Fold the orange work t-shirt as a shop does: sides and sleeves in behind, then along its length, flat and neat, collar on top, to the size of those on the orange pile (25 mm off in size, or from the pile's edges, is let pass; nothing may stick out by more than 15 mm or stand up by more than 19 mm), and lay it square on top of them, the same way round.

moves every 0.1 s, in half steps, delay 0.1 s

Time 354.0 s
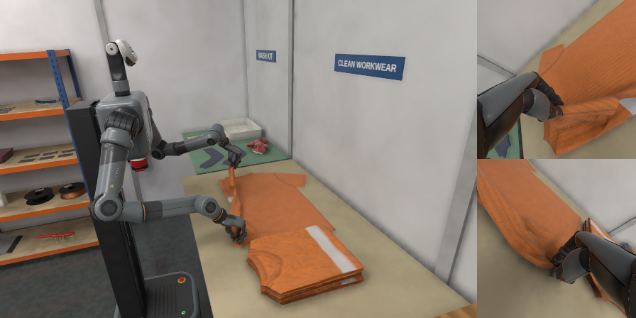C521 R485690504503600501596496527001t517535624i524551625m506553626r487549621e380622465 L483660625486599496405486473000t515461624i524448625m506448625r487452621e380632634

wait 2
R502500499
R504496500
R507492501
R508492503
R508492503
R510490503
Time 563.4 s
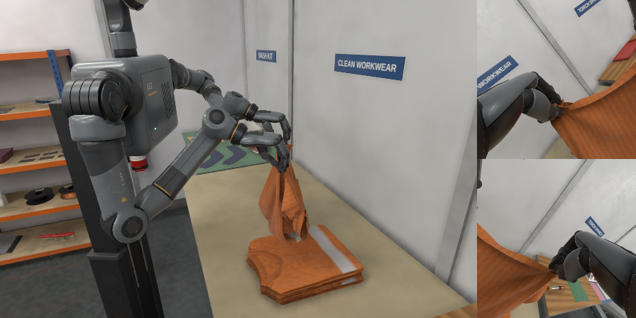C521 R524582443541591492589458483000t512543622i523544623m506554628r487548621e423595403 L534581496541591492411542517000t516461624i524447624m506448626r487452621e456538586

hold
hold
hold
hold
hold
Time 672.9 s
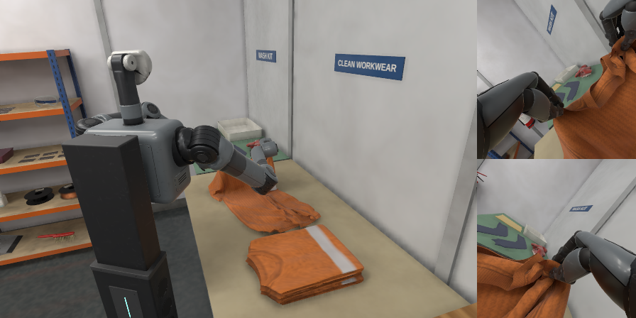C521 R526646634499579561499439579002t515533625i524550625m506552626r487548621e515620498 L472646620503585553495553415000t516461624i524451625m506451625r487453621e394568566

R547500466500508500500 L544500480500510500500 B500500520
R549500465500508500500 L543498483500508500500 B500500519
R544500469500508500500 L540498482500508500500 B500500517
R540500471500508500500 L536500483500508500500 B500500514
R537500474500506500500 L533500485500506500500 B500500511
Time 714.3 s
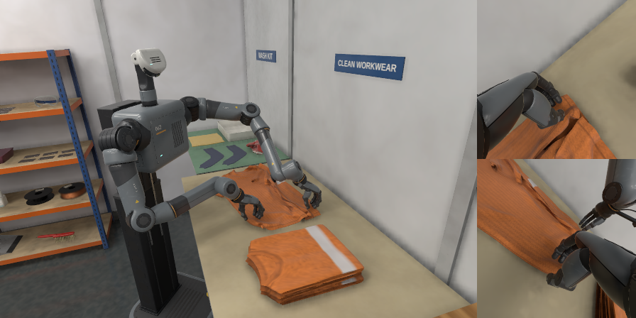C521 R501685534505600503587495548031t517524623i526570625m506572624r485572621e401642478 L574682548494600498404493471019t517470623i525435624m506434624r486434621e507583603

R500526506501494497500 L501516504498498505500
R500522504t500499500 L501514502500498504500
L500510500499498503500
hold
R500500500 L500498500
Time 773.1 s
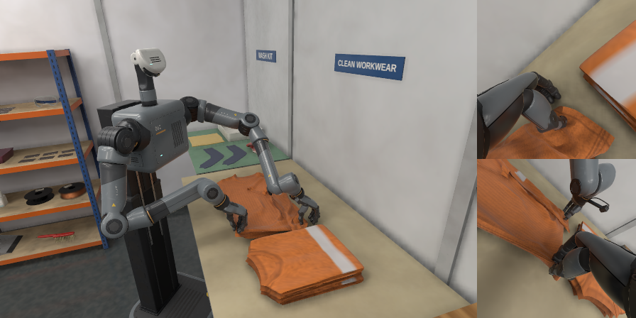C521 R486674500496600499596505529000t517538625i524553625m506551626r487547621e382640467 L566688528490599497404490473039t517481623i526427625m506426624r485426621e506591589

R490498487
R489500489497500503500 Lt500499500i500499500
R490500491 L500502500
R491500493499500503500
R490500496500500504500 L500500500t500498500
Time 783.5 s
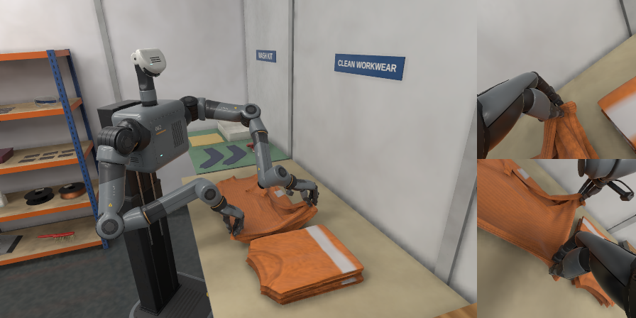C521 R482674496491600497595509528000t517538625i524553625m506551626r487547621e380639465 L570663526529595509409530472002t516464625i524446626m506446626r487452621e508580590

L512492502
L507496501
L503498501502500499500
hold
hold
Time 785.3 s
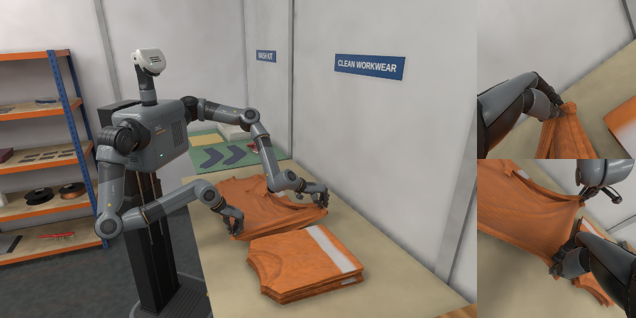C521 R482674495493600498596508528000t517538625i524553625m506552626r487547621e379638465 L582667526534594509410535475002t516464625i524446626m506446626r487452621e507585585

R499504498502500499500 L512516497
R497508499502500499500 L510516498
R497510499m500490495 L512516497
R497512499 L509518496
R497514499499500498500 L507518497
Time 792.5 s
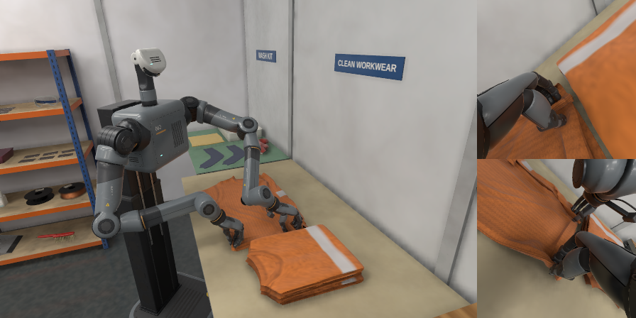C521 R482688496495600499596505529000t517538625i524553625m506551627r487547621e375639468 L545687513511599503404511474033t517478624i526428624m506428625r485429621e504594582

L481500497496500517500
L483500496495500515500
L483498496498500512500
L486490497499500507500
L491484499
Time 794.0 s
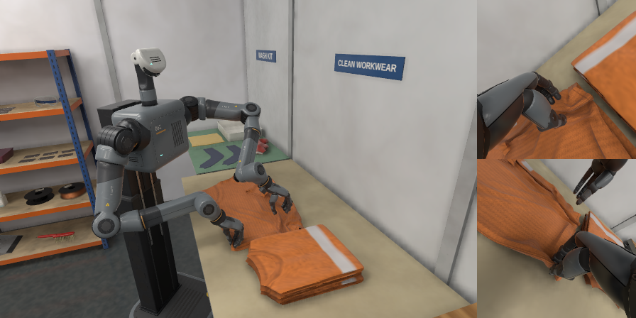C521 R481688496495600499596505529000t517538625i524553625m506551627r487547621e375639468 L535666522501600499404501474033t517478624i526428624m506428625r485429621e508579598

L493456535
L494468528
L497482514
L500492504
hold
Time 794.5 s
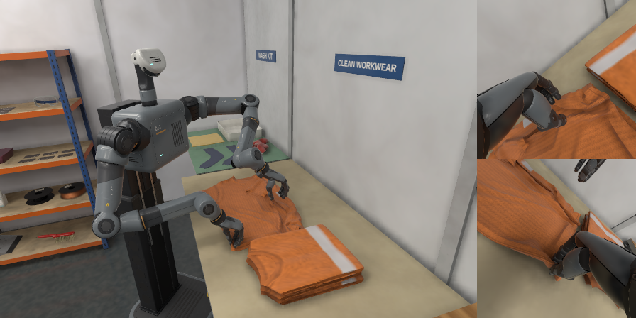C521 R481688496495600499596505529000t517538625i524553625m506551627r487547621e375639468 L533656531501600500404500474033t517478624i526428624m506428625r485429621e508572608

hold
L494500517t500502500i500498500m500498500r500498500
L489500537t500508500i501492500m500492500r499492500
L486500546t500513500i501487500m500487500r499487500
L486500551t500517500i501484500m500484500r499485500
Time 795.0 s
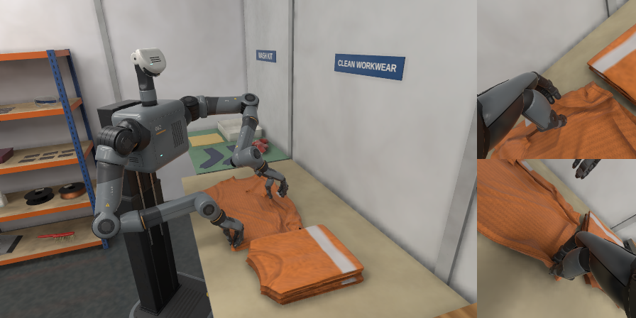C521 R482688496495600499596505529000t517538625i524553625m506551627r487547621e375639468 L531656535501600500404501474043t517482624i526423625m506423625r485423621e506571614

L484500556t500518500i502484500m500483500r498483500e485484549
L483500561t500518500i502483500m500483500r499485500e480484553
L482498563t500517498i501487500m500483500r498483500e476486557
L478500569i501493499m500489499e471484561
L477502572500502500500i500496498e466482559
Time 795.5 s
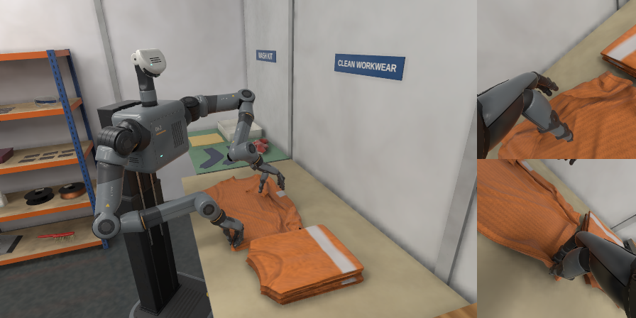C521 R482688496495600499596505529000t517538625i524553625m506551627r487547621e375639467 L527655552501600500403501474096t517510623i529397625m506396625r482397622e500567629

L478504574
L477504576
L476506579
L475506581
L476506579500502500500
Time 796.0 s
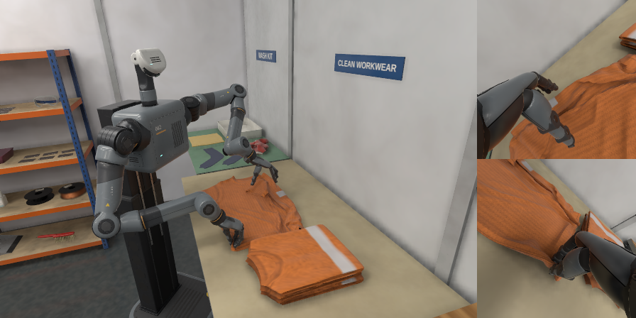C521 R482688496495600499596505529000t517538625i524553625m506551627r487547621e375639467 L521656571501600500403501475096t517513622i529399625m506393624r482393621e490564643

L482506561e461460526
L487506544e484452502
L493502531e487464501
L491504532e481478507
L490506534e477486513
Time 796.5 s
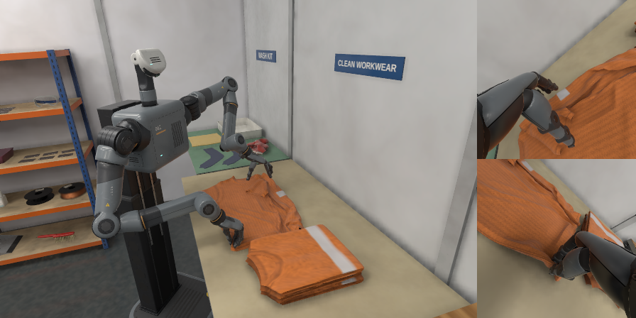C521 R481688496495600499596505529000t517538625i524553625m506551627r487547621e375639467 L517658586501600500403501476096t517513622i529399625m506393624r482393621e480554650

L485510549
L478512569
L472516580
L470518581
L474522580500502500500e430484524
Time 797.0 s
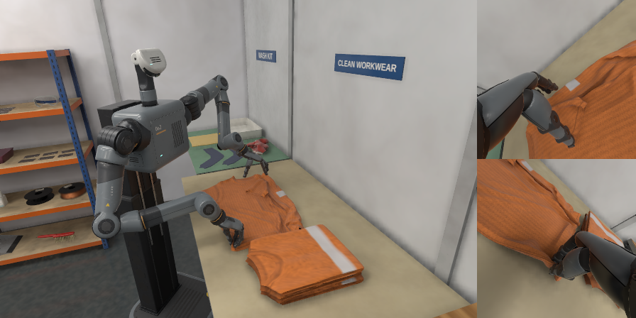C521 R481688496495600499596505529000t517538625i524553625m506551627r487547621e375639467 L511661603501600500403501476096t517513622i529399625m506393624r482393621e461553661

L477524576e451478511
L478528574e469478504
L478530569e483482500
L477534565e496486500
L477536561e507496497
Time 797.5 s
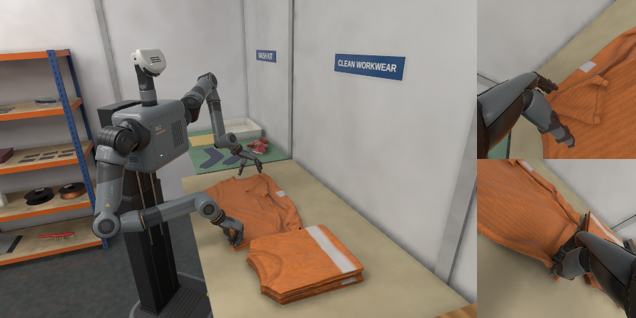C521 R482688496495600499596505529000t517538625i524553625m506551627r487547621e375639467 L505668622501600500403501477096t517513622i529399625m506393624r482393621e453549662

L480540553e518504497
L484544545e527512498
L487546538500502500500e532522498
L490546528
L492544518
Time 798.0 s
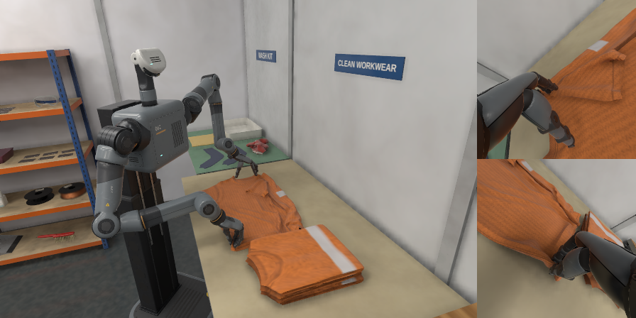C521 R482688496495600499596505529000t517538625i524553625m506551627r487547621e375639468 L500679636501600500403501478096t517513622i529399625m506393624r482393621e458551661

L496540510
L498528505
hold
hold
hold
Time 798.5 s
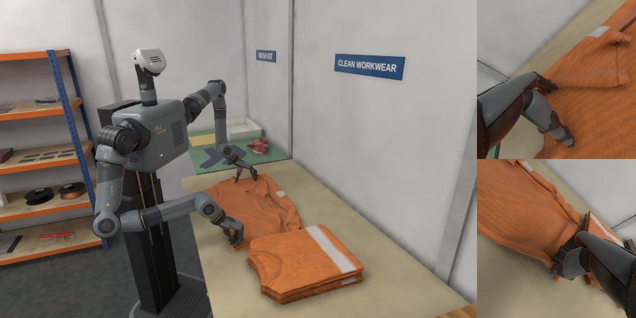C521 R482688496495600499596505529000t517538625i524553625m506551627r487547621e375639468 L499688639501600500402501478096t517513622i529399625m506393624r482393621e465557660

L500500500
L500502500
L500504500
L500504500
L500504500
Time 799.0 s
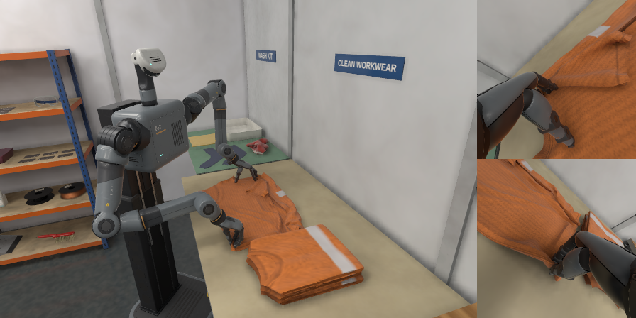C521 R482688496495600499596505529000t517538625i524553625m506551627r487547621e375639468 L499688639501600500402501478096t517513622i529399625m506393624r482393621e465558660

hold
L500504500
hold
L500504500
L498504501e495504504
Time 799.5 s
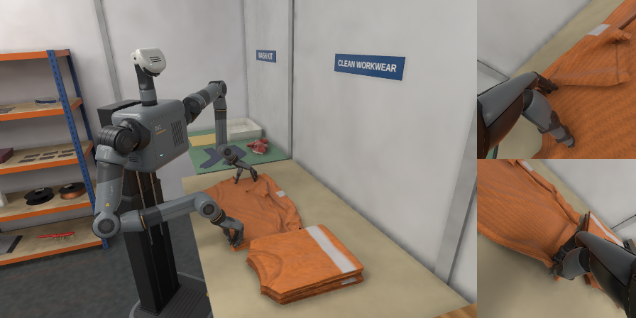C521 R482688496495600499596505529000t517538625i524553625m506551627r487547621e375639468 L499689639501600500402501478096t517513622i529398625m506393624r482393621e466559660

L498504501
L500500500i501494498
Lm500501501
Li501495498
Li500499500
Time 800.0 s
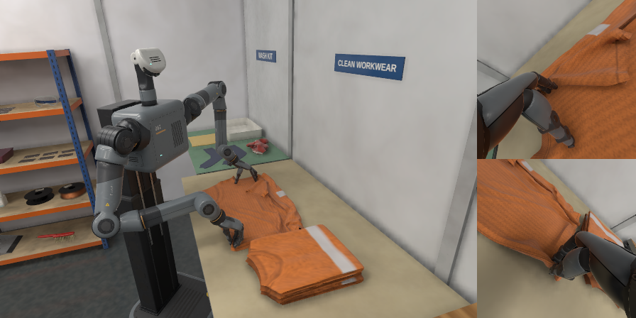C521 R481688496495600499596505529000t517538625i524553625m506551627r487547621e375639468 L499689639501600500402501478096t517513622i529394624m506393624r482393621e465559661

L498500501
hold
R501500502
R499500509
R496498517
R495498519
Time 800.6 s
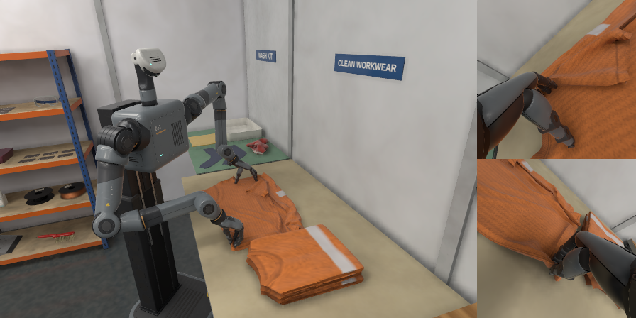C521 R481688498495600499596505529000t517538625i524553625m506551627r487547621e375639468 L499689639501600501402501478096t517513622i529393623m506393625r482393621e465559661

R497498519
R497500519
R497500519
hold
hold
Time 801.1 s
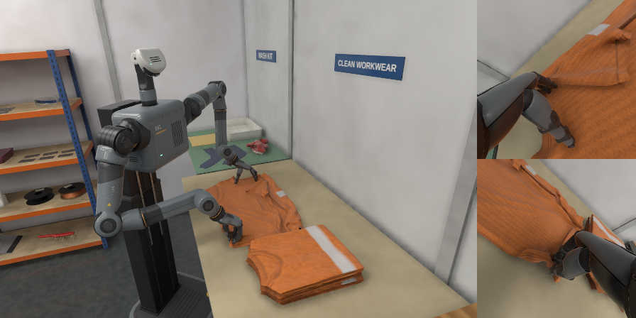C521 R480687502495600499596505529000t517538625i524553625m506551627r487547621e375640471 L499689639501600501402501478096t517513622i529393623m506393625r482393621e465559661

hold
hold
R500500500 Lm500501499
hold
L500502500499500498500
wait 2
L499500503m500500501
L498502505
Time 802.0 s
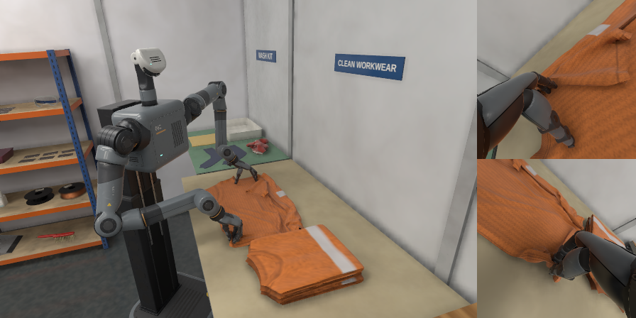C521 R480688502495600499596505529000t517538625i524553625m506551627r487547621e375640471 L499689639502600500402502478096t517513622i529393623m506393624r482393621e465559661

L497502510m500500501
L496502512
L496502517
L496502517
L496502517
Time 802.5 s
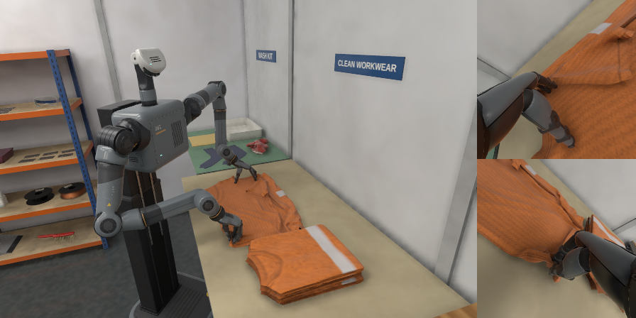C521 R480688502495600499596505529000t517538625i524553625m506551627r487547621e375640471 L499689642503600500402503478096t517513622i529393623m506392625r482393621e465559661

L496502517
L497502519
L495502519t500499500
L505498513499500498500m500502500
L531494503498502494500
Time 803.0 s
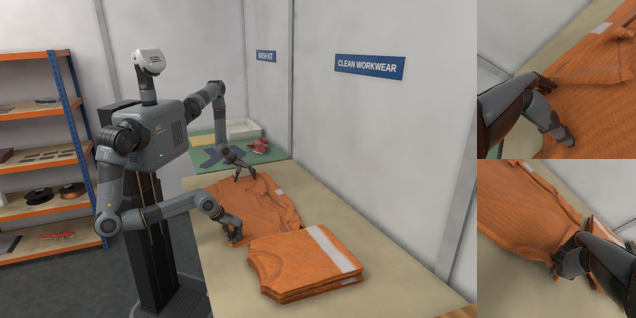C521 R480688502495600499596505529000t517538625i524553625m506551627r487547621e375640471 L498689646503600500402503478096t517513622i529393623m506392625r482393621e464558661

L551492492494504491500
L550492486494504490500t500501500m500499500
Re501500502 L545488488494504490500e461514520
L523486504494502491500
Re501488502 L428522563503494512500e435510531
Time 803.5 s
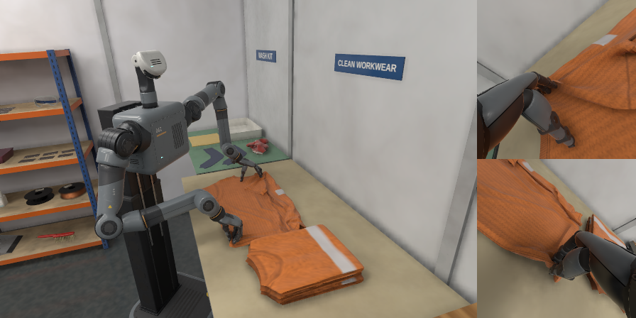C521 R480688503495600499596505529000t517538625i524553625m506551627r487547621e375642471 L509687644509600498402509481096t517513622i529394623m506393625r482393621e463559661

L397542580505492517500e422522531
L404524582e422506527
R502506499 L510504498500500496500t500498501i500501501m500501500r500501500
hold
Lt500496502
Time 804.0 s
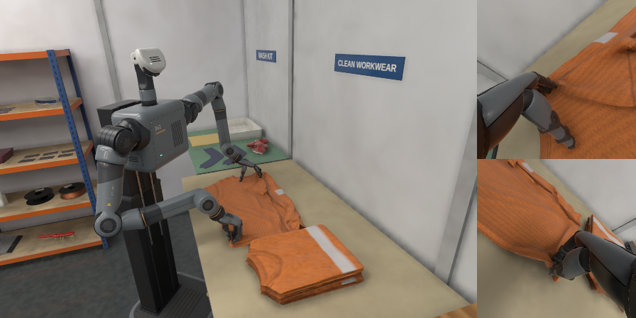C521 R480688502495600499596505529000t517538625i524553625m506551627r487547621e375640471 L507689646509600497402508481096t517515621i529393623m506393625r482394621e461561663

Lt500495502
hold
Lt500495502
hold
Lt501495502
Lt501495502
L501502502
Lt501495502
hold
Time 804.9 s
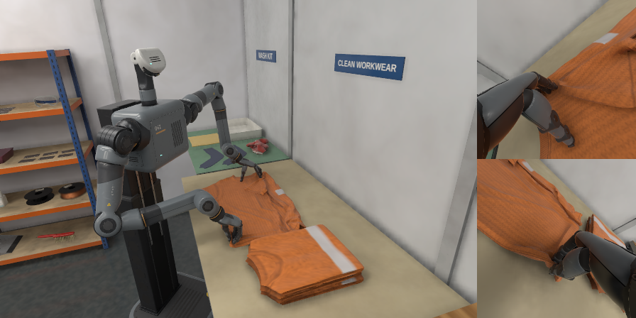C521 R480688502495600499596505529000t517538625i524553625m506551627r487547621e375640471 L507689646509600497402508481096t517512622i529396624m506394625r482394621e461561663

hold
Lt500495502
hold
Le488504507
hold
Lt501496501
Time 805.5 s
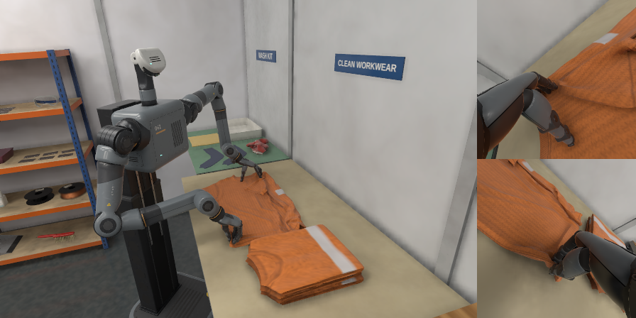C521 R480688502495600499596505529000t517538625i524553625m506551627r487547621e375640471 L508689646509600497402508481096t517511622i529396624m506394625r482394621e460561663

Le493508503
Lt500497501
Lt500497501e491506504
hold
Lt500498501e484506509
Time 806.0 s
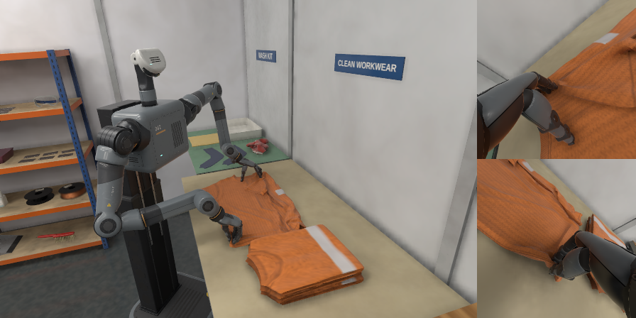C521 R480688502495600499596505529000t517538625i524553625m506551627r487547621e375640471 L508689646509600497402508481096t517511623i529396624m506394625r482394621e458561664

hold
Lt500499500e484506509
hold
Le481510507
Lt499500500e478510509
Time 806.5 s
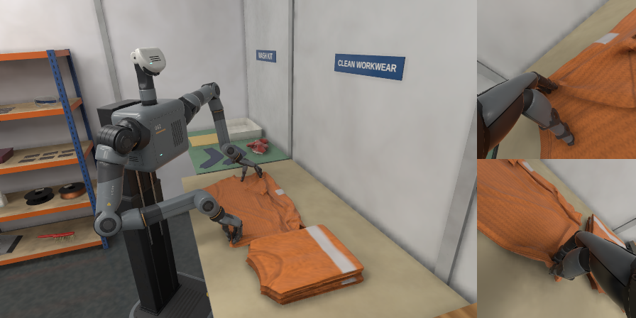C521 R480688502495600499596505529000t517538625i524553625m506551627r487547621e375639471 L508689646509600497402508481096t517510623i529396624m506394625r482394621e456562665

R500498500 L498502501e478510509
Le476512510
Le476510510
Le473514509
Le471514509
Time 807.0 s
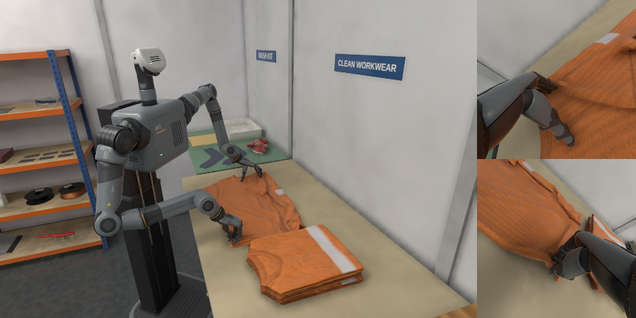C521 R480688502495600499596505529000t517538625i524553625m506551627r487547621e375640471 L508689646509600497402508481096t517511622i529396624m506394625r482394621e449565668

Lt500499500e467518509
Lt500500499e463518510
Le464520508
Lt500501499e464520508
Lt499503499e465520505
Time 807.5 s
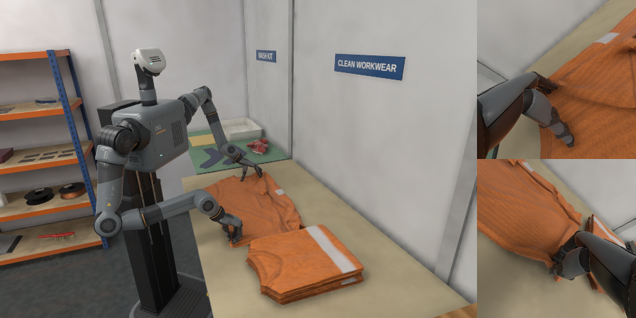C521 R480688502495600499596505529000t517538625i524553625m506551627r487547621e375640471 L507689646509600497402508481096t517512621i529396624m506394625r482394621e442568670

Lt499504498e466524507
Le463522504
Le467518503
Lt500501500e470520501
Lt500501500e468522500
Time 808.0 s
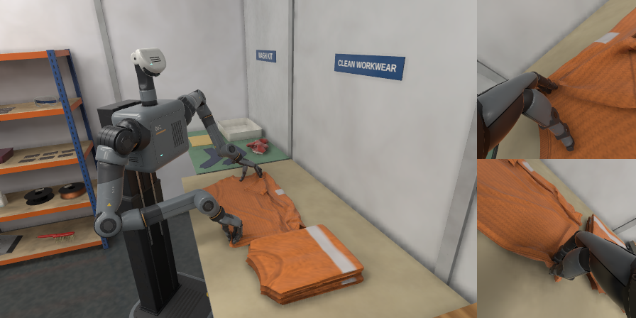C521 R480688502495600499596505529000t517538625i524553625m506551627r487547621e375640471 L507689646509600497402508481096t516516619i529396624m506394625r482394621e434573671

Lt500499501e465524499
L499498498t501499501
L499494498t501498501
L499492496t501499500
L499490496t500498502
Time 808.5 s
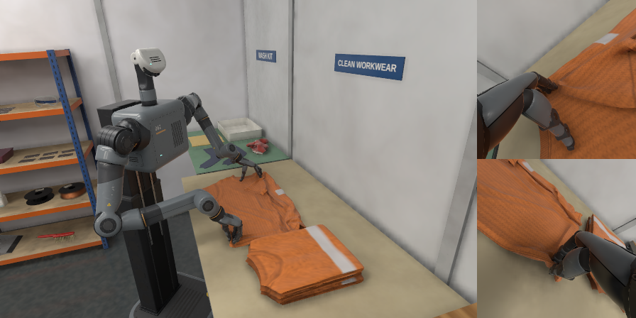C521 R480688502495600499596505529000t517538625i524553625m506551627r487547621e375640471 L507688646509600497402508481096t517515620i529396624m506394625r482394621e428576671

L498486494t500497502
L497480493
L494476491e480494499
L493472488e433520495
L492466486e394552482
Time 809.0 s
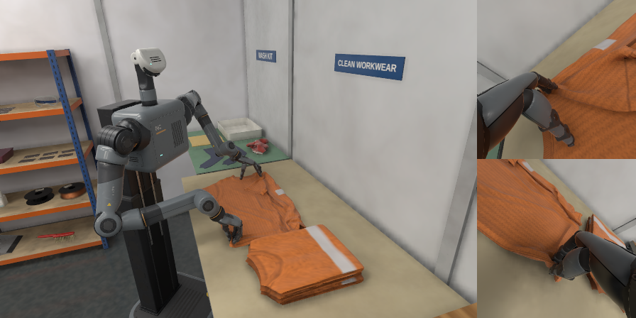C521 R480688502495600499596505529000t517538625i524553625m506551627r487547621e375640471 L506684644509600497402508481096t517512622i529396624m506394625r482394621e426573671

L490458487e383566467
L490462487e409554466
L494480491e455528479
hold
hold
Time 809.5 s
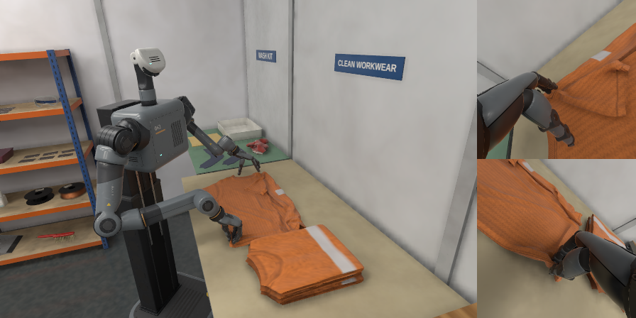C521 R480688502495600499596505529000t517538625i524553625m506551627r487547621e375640471 L504675641509600497402508481096t517512622i529396624m506394625r482394621e403585665

hold
hold
hold
hold
L500500500
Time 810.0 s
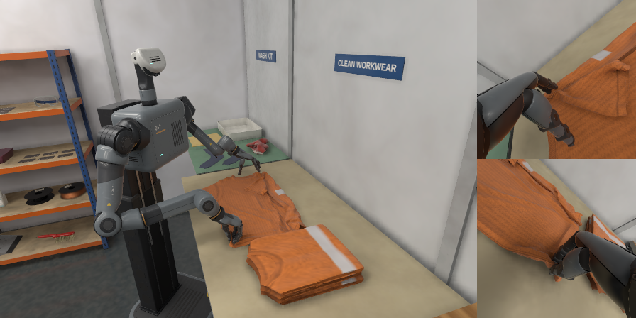C521 R480688502495600499596505529000t517538625i524553625m506551627r487547621e375640471 L504675641509600497402508481096t517512622i529396624m506394625r482394621e403585665

hold
hold
hold
hold
Le483518490
Le464544474
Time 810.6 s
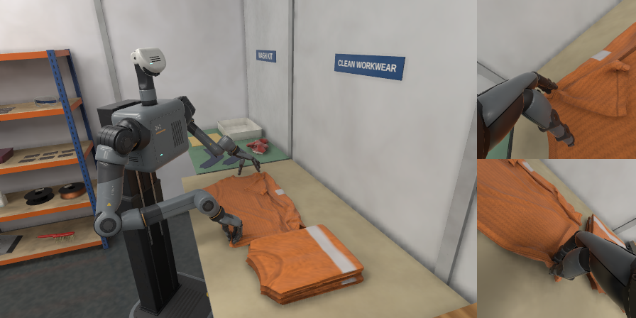C521 R480688502495600499596505529000t517538625i524553625m506551627r487547621e375640471 L504675641509600497402508481096t517512622i529396624m506394625r482394621e403585665

Le456558461
L501498497e458562454
Le463562450
Le467564444
Le471566438
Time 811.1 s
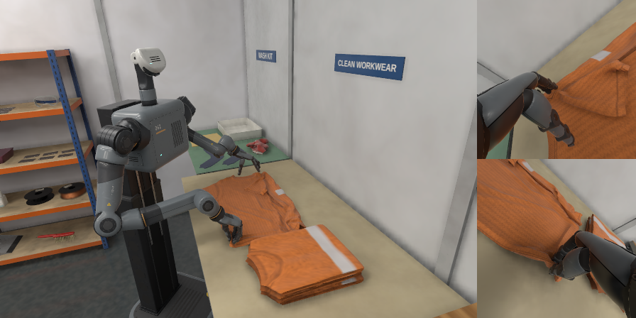C521 R480688502495600499596505529000t517538625i524553625m506551627r487547621e375640471 L504675641509600497402508481096t517512622i529396624m506394625r482394621e393599655

Le477566432
L501498497e483566425
Le489566420
L502500499500500500500e497566413
Le507562409
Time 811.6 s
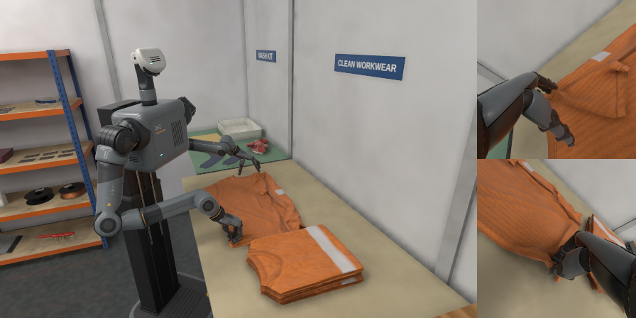C521 R480688502495600499596505529000t517538625i524553625m506551627r487547621e375640471 L504675641509600497402508481096t517512622i529396624m506394625r482394621e387621631

Le516558405
L500498500e523554402
Le533548400
Le534536417
hold
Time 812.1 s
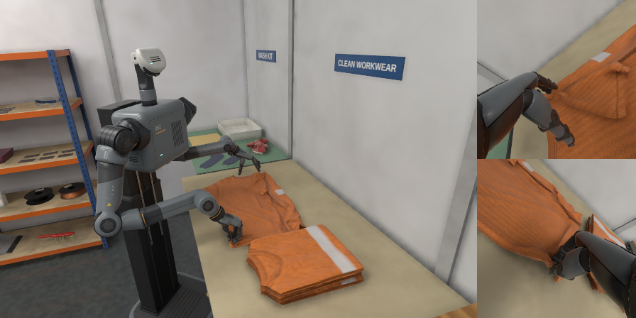C521 R480688502495600499596505529000t517538625i524553625m506551627r487547621e375640471 L504675641509600497402509480096t517512622i529396624m506394625r482394621e392633609

hold
hold
L500500500
hold
L501500497
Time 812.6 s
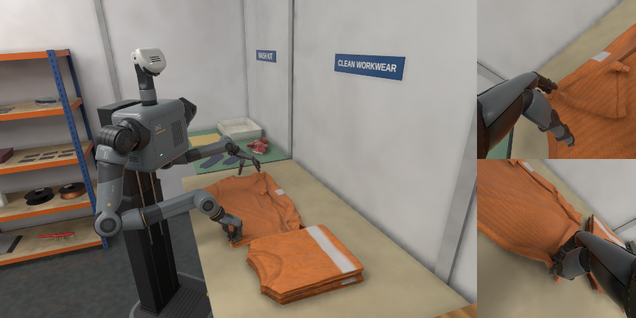C521 R480688503495600499596505529000t517538625i524553625m506551627r487547621e375640471 L504675641509600497402508480096t517512622i529396624m506394625r482394621e394635604

R499500498 L501500497 B500500502
L502500499 B500500503
R499500498 L504500499500502500500 B500500505
R499500496500502500500 L503500497 B500500506
R496500495 L504500494500502500500 B500500508
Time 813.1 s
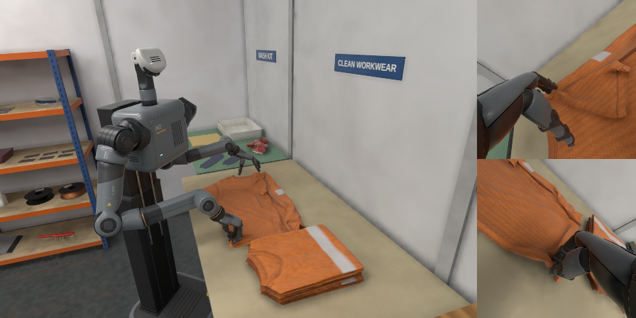C521 R481688503495600499595505529000t517538625i524553625m506551627r487547621e375640470 L504675641509600497402508480096t517512622i529396624m506394625r482394621e394635605

R495500493500502500500 L507500491 B500500509
R496500491500502500500 L509500490500502500500 B500500511
R496500491500504500500 L510500487500504500500 B500500511
R494500490500504500500 L511500485500504500500 B500500512
R493500488500504500500 L512500482500504500500 B500500513
